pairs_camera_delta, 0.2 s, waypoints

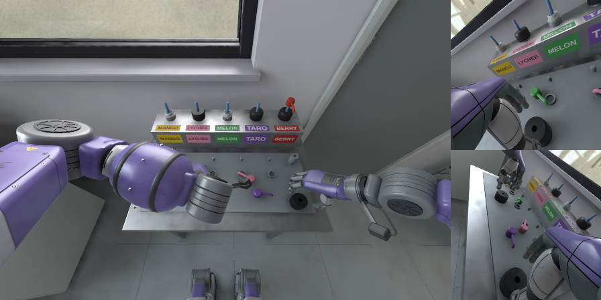R 238 142 477, -1 58 82, -77 -53 37, 58, tips 15 10 124, 21 83 125, 5 83 125, -13 83 121. L -66 116 495, 0 57 82, 50 71 -50, 58, tips 15 -10 124, 21 -83 126, 4 -84 125, -13 -84 122. Base. Head 0 55. Camera 547, 0 -57 -82

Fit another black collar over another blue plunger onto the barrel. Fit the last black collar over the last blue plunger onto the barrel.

R: position x=+1 y=+21 z=+28 rotation rx=+0.1 ry=+1.0 rz=+0.7 grip=+1 thumb thumb_x=+0 thumb_y=+0 thumb_z=+0 index index_x=+1 index_y=+0 index_z=+0 middle middle_x=+0 middle_y=+1 middle_z=+0 | L: position x=-1 y=+20 z=+30 rotation rx=+0.0 ry=+0.0 rz=+0.1 grip=+1 thumb thumb_x=+0 thumb_y=+1 thumb_z=+0 index index_x=+0 index_y=+0 index_z=+0 middle middle_x=+0 middle_y=+0 middle_z=+0 | base forward=+0 left=+0 turn_left=+0.0 | head pan=-1.0 tilt=-0.3
